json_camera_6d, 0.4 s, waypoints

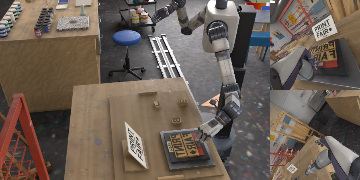R 173 -504 1951, -26 68 -69, -88 12 45, 96, tips 15 -12 123, 21 106 124, 4 106 125, -13 107 122, -28 104 102. L 314 251 1397, -31 82 47, 80 -4 60, 0, tips 21 -44 81, 17 -47 124, 6 -44 74, -10 -40 66, -22 -39 59. Base. Camera 1092, -2 -81 -58
{"right": {"position": [0.173, -0.504, 1.951], "rotation": [-0.392, -0.724, -0.567, -0.883, 0.124, 0.452], "gripper": 0.096, "thumb": [0.015, -0.012, 0.123], "index": [0.021, 0.106, 0.124], "middle": [0.004, 0.106, 0.125], "ring": [-0.013, 0.107, 0.122], "little": [-0.028, 0.104, 0.102]}, "left": {"position": [0.314, 0.251, 1.397], "rotation": [-0.508, -0.566, 0.649, 0.802, -0.038, 0.596], "gripper": 0.000, "thumb": [0.021, -0.044, 0.081], "index": [0.017, -0.047, 0.124], "middle": [0.006, -0.044, 0.074], "ring": [-0.010, -0.040, 0.066], "little": [-0.022, -0.039, 0.059]}, "base": [0.000, 0.000, 0.000]}

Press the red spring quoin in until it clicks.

{"right": {"position": [0.173, -0.504, 1.952], "rotation": [-0.392, -0.724, -0.567, -0.883, 0.124, 0.452], "gripper": 0.096, "thumb": [0.015, -0.012, 0.123], "index": [0.021, 0.106, 0.124], "middle": [0.004, 0.106, 0.125], "ring": [-0.013, 0.107, 0.122], "little": [-0.028, 0.104, 0.102]}, "left": {"position": [0.319, 0.174, 1.364], "rotation": [-0.508, -0.565, 0.650, 0.804, -0.040, 0.594], "gripper": 0.000, "thumb": [0.021, -0.044, 0.081], "index": [0.017, -0.049, 0.125], "middle": [0.006, -0.044, 0.074], "ring": [-0.010, -0.040, 0.066], "little": [-0.022, -0.039, 0.060]}, "base": [0.000, 0.000, 0.000]}
